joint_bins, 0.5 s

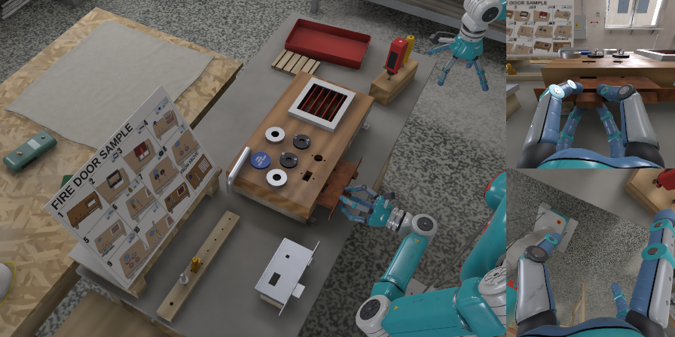R joints 86 84 -67 116 -71 94 -22, 390 -329 270, -2 1 -100, -27 -96 -1, 105, tips 0 -60 124, 96 0 109, 0 59 125, -95 0 109. L joints 33 22 -76 107 -55 -94 -136, 456 99 86, 99 14 -1, 11 -70 71, 27, tips 0 21 123, 23 0 124, 0 -20 124, -19 0 124. Torso joints 441. Base. Camera 195 841 1229, 37 -47 -80, -79 -61 -1

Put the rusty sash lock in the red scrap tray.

142 50 116 85 111 125 221 202 128 131 128 128 128 128 128 126 128 127 128 128 121 119 118 150 113 107 106 0 128 127 127 128 128 128 128 129 127 129 128 127 128 128 128 128
